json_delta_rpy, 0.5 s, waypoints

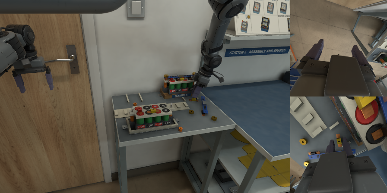R 406 -610 44, 12 23 -97, 89 -46 0, 28. L 419 146 174, 0 0 -100, 0 -100 0, 94. Base. Camera -325 -77 507, 83 -27 -49, -30 -95 2

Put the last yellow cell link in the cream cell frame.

{"right": {"position": {"x": -0.4, "y": 0.9, "z": -25.5}, "rotation": {"roll": -0.2, "pitch": 0.2, "yaw": -0.4}}, "left": {"position": {"x": -0.1, "y": 0.4, "z": 0.0}}, "base": {"forward": -0.2, "left": -0.2, "turn_left": 0.0}}
